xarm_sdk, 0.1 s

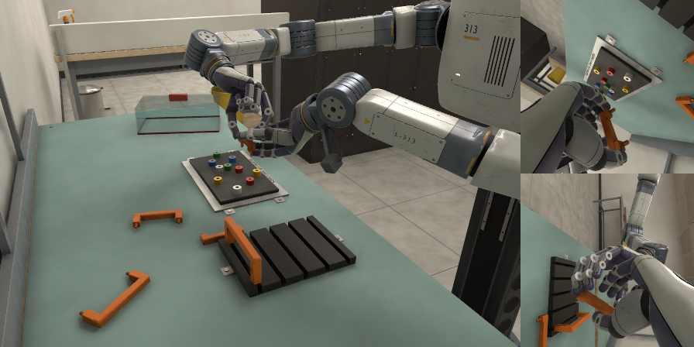R 635 -101 179, 31 63 -71, -78 60 18, 28, tips 15 24 124, 24 67 125, 6 67 125, -10 40 66, -21 39 60. L 636 -80 161, 77 -61 -19, 56 49 67, 63, tips 15 -7 125, 21 -86 125, 4 -86 125, -12 -79 122, -27 -81 109. Base. Camera 928 619 470, -36 -82 -44, -91 41 -1
right.set_servo_cartesian([634.8, -101.5, 178.8, 165.7, 42.5, -137.2])
right.set_gripper_position(246)
right.move_thumb(15.4, 24.2, 124.2)
right.move_index(23.7, 67.0, 125.3)
right.move_middle(6.0, 67.1, 125.2)
right.move_ring(-9.7, 40.0, 66.1)
right.move_little(-21.5, 39.2, 59.7)
left.set_servo_cartesian([635.8, -80.5, 160.8, 106.0, 46.0, 63.3])
left.set_gripper_position(561)
left.move_thumb(15.1, -7.4, 124.8)
left.move_index(20.5, -85.5, 125.2)
left.move_middle(3.7, -86.0, 125.1)
left.move_ring(-12.4, -79.2, 121.8)
left.move_little(-27.2, -81.3, 108.9)
base.move(0.0, 0.0, 0.0)

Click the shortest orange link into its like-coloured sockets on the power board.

right.set_servo_cartesian([638.4, -95.3, 170.2, 165.8, 42.5, -137.2])
right.set_gripper_position(175)
right.move_thumb(15.4, 27.9, 124.2)
right.move_index(23.6, 62.0, 125.3)
right.move_middle(6.0, 62.1, 125.2)
right.move_ring(-9.7, 40.1, 66.7)
right.move_little(-20.5, 39.2, 59.3)
left.set_servo_cartesian([635.5, -80.7, 161.1, 105.9, 46.1, 63.3])
left.set_gripper_position(429)
left.move_thumb(15.9, -35.6, 121.7)
left.move_index(21.0, -69.0, 123.5)
left.move_middle(4.0, -75.6, 123.5)
left.move_ring(-12.5, -79.0, 121.7)
left.move_little(-28.0, -82.0, 109.1)
